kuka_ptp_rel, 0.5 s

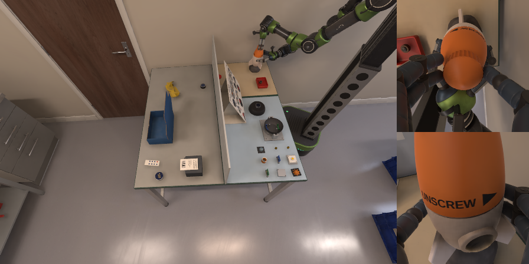R joints -17 6 51 113 -41 -28, 603 -4 933, 94 23 -26, 23 -97 0, 79, tips 0 -47 146, 12 49 146, -12 50 146. L joints -17 25 73 33 -76 121, 611 -3 1036, -1 2 -100, 27 -96 -2, 45, tips 0 32 146, 12 -31 147, -12 -30 147. Torso joints 836. Base. Camera 350 1461 2003, 29 -44 -85, -88 -47 -5

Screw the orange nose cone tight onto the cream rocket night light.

R: PTP_REL {A1 0.00, A2 0.08, A3 -0.13, A4 0.03, A5 -0.01, A6 -0.04}
R: GRIP(64.2)
L: PTP_REL {A1 -1.97, A2 -1.98, A3 2.97, A4 -11.65, A5 6.56, A6 20.76}
L: GRIP(45.6)
L: SET_middle({middle_x 0.0, middle_y -1.0, middle_z 0.0})
